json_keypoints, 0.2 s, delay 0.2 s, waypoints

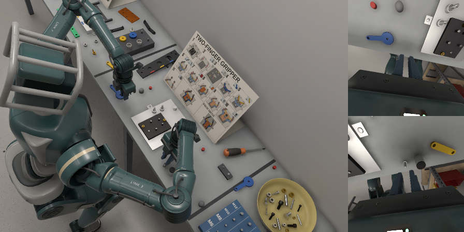R 341 -278 868, -29 0 -96, -1 -100 1, 20. L 342 55 905, 1 0 -100, -2 -100 0, 13. Base. Camera -42 -629 1995, 39 38 -84, 81 -57 13
{"right": {"points": [376.3, -277.8, 982.3, 341.4, -258.1, 867.5, 340.9, -297.9, 867.7]}, "left": {"points": [341.4, 55.2, 1024.9, 341.9, 38.8, 904.9, 342.5, 72.2, 905.0]}, "base": [0.0, 0.0, 0.000]}

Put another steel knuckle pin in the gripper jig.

{"right": {"points": [375.2, -277.9, 972.7, 340.5, -258.3, 857.7, 339.9, -298.1, 858.0]}, "left": {"points": [343.8, 54.8, 1024.5, 341.8, 38.5, 904.4, 342.4, 71.9, 904.5]}, "base": [-0.7, 0.0, 0.000]}
